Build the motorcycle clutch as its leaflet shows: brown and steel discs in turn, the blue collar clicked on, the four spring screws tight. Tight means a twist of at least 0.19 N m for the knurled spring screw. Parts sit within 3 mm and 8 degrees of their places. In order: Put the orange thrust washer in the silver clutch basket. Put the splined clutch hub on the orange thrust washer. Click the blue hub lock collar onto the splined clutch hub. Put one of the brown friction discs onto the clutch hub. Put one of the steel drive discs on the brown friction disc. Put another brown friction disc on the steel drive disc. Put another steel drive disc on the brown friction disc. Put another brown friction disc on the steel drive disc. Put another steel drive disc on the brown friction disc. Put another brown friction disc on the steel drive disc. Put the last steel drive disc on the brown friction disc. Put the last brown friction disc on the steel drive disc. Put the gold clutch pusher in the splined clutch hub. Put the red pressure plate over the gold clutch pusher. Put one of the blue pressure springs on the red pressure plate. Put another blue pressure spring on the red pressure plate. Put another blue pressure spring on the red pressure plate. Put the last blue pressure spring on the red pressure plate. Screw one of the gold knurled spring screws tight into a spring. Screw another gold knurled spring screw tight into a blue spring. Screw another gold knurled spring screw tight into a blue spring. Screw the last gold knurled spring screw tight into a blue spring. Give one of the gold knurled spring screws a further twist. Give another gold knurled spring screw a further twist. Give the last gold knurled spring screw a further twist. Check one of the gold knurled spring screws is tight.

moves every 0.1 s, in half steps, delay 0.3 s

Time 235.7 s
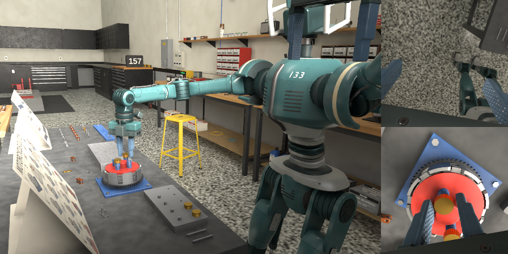C513 R438594518500600499600500493032e488538574 L549502368500600500454500589110e613473396

R500498500500378500500
R500500500500378500500e500494500
R500500500500378500500
R498498500500378500500
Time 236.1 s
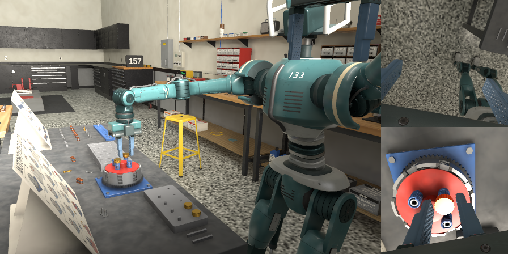C513 R438594518500600500568500573032e488537574 L549502368500600500454500589110e613473396

R500500500500378500500e500494500
R500502500500378502500
R500500500500376502500
R500500500500378500500
